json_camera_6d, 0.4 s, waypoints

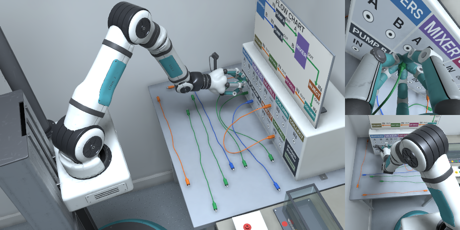R 274 -133 1486, 94 -4 35, 22 84 -50, 7, tips 0 -12 143, 12 -4 143, 7 9 143, -6 9 142, -10 -5 143. Camera 1170, -10 -69 -72
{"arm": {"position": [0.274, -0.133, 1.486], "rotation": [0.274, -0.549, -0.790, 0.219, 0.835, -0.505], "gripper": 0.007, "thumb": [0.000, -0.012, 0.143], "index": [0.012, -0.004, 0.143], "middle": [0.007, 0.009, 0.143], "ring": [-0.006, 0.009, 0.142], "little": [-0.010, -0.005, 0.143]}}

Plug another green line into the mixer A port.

{"arm": {"position": [0.282, -0.134, 1.487], "rotation": [0.221, -0.487, -0.845, 0.207, 0.870, -0.447], "gripper": 0.000, "thumb": [0.000, 0.004, 0.132], "index": [-0.009, 0.003, 0.127], "middle": [-0.007, -0.010, 0.126], "ring": [0.006, -0.008, 0.128], "little": [0.011, 0.004, 0.126]}}
